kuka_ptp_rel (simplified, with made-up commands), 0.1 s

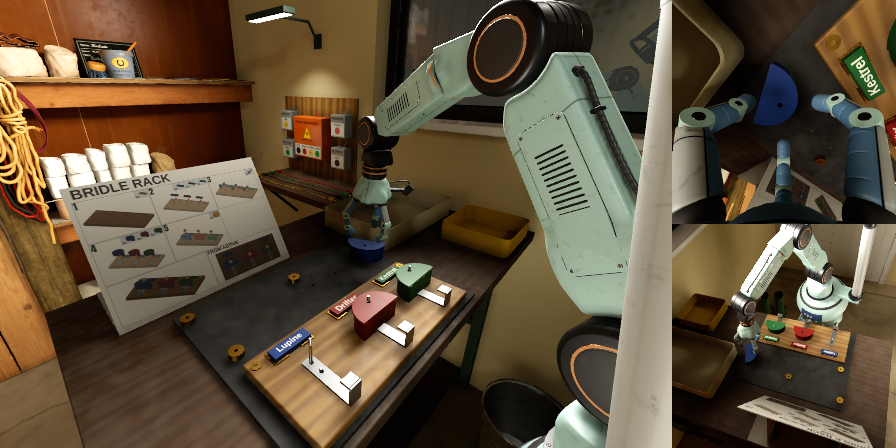R joints 9 17 91 2 57 -129, 511 -77 102, 7 -1 -100, -48 88 -4, 72, tips 0 -44 146, 38 22 147, -38 22 147. Torso joints 132. Base. Camera -48 410 446, 75 -52 -41, -56 -83 0

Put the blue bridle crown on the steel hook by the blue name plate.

PTP_REL {A1 -0.02, A2 1.56, A3 -2.14, A4 0.04, A5 1.91, A6 -2.20}
